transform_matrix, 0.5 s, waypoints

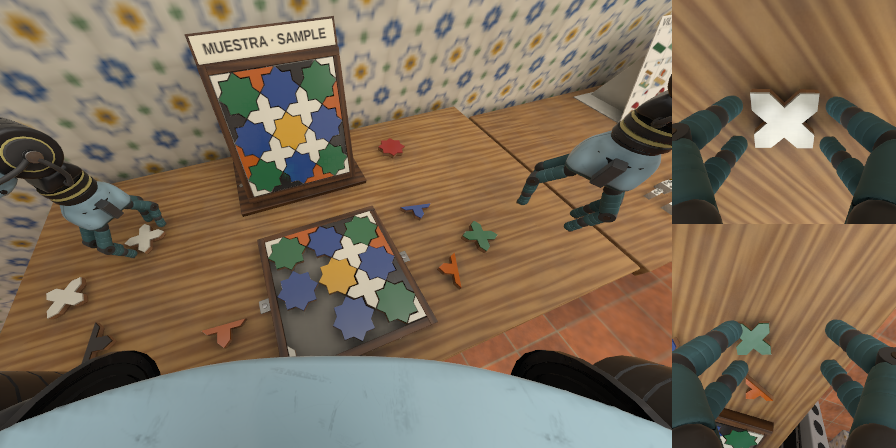R 364 -384 122, 0 0 -100, -70 -72 0, 62, tips 19 -39 131, 19 39 131, -19 39 131, -19 -39 131. L 360 418 28, 0 0 -100, 93 -36 0, 62, tips 19 39 131, 19 -39 131, -19 -39 131, -19 39 131. Base. Head 0 57. Camera 122 0 440, 54 0 -84, 0 -100 0
right matrix: 0.719 -0.695 -0.001 0.364 -0.695 -0.719 0.003 -0.384 -0.002 -0.001 -1.000 0.122; gripper: 0.062; thumb: 0.019 -0.039 0.131; index: 0.019 0.039 0.131; middle: -0.019 0.039 0.131; ring: -0.019 -0.039 0.131
left matrix: 0.359 0.934 -0.004 0.360 0.934 -0.358 0.003 0.418 0.002 -0.005 -1.000 0.028; gripper: 0.062; thumb: 0.019 0.039 0.131; index: 0.019 -0.039 0.131; middle: -0.019 -0.039 0.131; ring: -0.019 0.039 0.131
base: 0.000 0.000 0.000
head: -0.001 1.000

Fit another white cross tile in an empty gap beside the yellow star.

right matrix: 0.719 -0.695 -0.001 0.364 -0.695 -0.719 0.004 -0.384 -0.003 -0.002 -1.000 0.122; gripper: 0.063
left matrix: 0.359 0.933 -0.002 0.360 0.933 -0.359 0.003 0.418 0.002 -0.003 -1.000 0.018; thumb: 0.019 0.040 0.131; middle: -0.019 -0.040 0.131
head: -0.004 1.000
